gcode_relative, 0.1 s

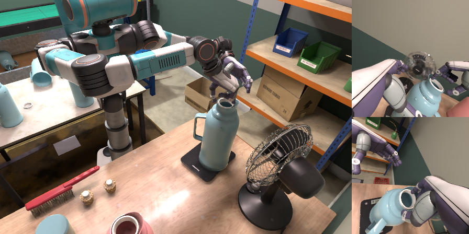R 501 253 364, -3 -4 -100, 58 82 -5, 26, tips 15 22 122, 14 90 122, 6 36 87, -9 31 78, -18 33 70. L 432 367 350, 49 -78 -38, -85 -53 0, 93, tips 15 22 116, 21 -115 112, 4 -117 116, -12 -117 112, -29 -113 90. Camera 957 -267 881, -61 43 -67, 55 84 3

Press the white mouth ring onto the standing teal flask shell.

T1 G91 G1 X0.0 Y0.0 Z0.0 A0.0 B0.0 C0.0 S23.7
T1 M100 (index) 0.0 -3.6 0.8
T2 G91 G1 X0.0 Y0.0 Z0.0 A0.0 B0.0 C0.0 S93.0
